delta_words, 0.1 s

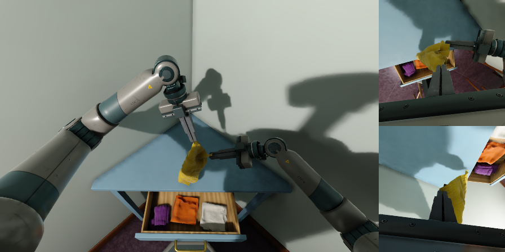R 104 640 380, -82 54 18, -19 4 -98, 2. L 13 480 364, 30 93 -21, 95 -31 -1, 2. Base. Head 0 49. Camera 1596, 0 75 66, 100 0 0

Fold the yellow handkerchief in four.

R right 3 up 22 near 1 tipaway 1 ccw 2 tipright 6 close 2 L left 26 down 11 near 4 tipaway 2 ccw 3 tipright 2 close 2 B500500500
